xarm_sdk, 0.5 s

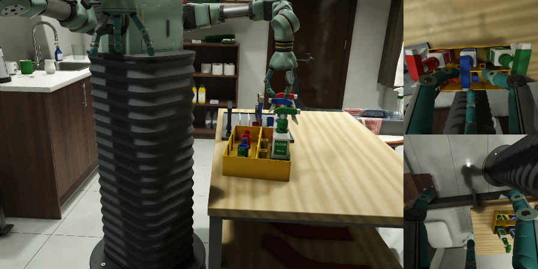R 339 -345 438, 0 0 -100, 0 100 0, 142, tips 0 -82 147, 71 41 147, -71 41 147. L 522 211 266, 1 5 -100, 83 -56 -2, 47, tips 0 32 146, 28 -16 147, -27 -15 146. Base. Camera 1130 -933 525, -62 72 -31, 75 66 1
right.set_servo_cartesian([338.8, -345.0, 437.7, 180.0, -0.1, -180.0])
right.set_gripper_position(850)
right.move_thumb(0.0, -81.8, 146.7)
right.move_index(70.7, 40.8, 146.7)
right.move_middle(-70.7, 40.8, 146.7)
left.set_servo_cartesian([522.1, 210.5, 266.3, -178.8, -3.0, 56.0])
left.set_gripper_position(284)
left.move_thumb(0.0, 31.9, 146.3)
left.move_index(27.8, -15.8, 146.5)
left.move_middle(-27.2, -15.4, 146.0)
base.move(0.0, 0.0, 0.0)

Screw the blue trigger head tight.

right.set_servo_cartesian([338.8, -344.9, 437.7, 179.9, -0.1, -180.0])
left.set_servo_cartesian([529.3, 212.8, 267.0, -179.2, -1.7, 123.4])
left.move_thumb(0.0, 31.4, 146.5)
left.move_index(27.9, -15.5, 146.6)
left.move_middle(-27.5, -15.6, 146.1)
base.move(0.0, -0.1, 0.0)
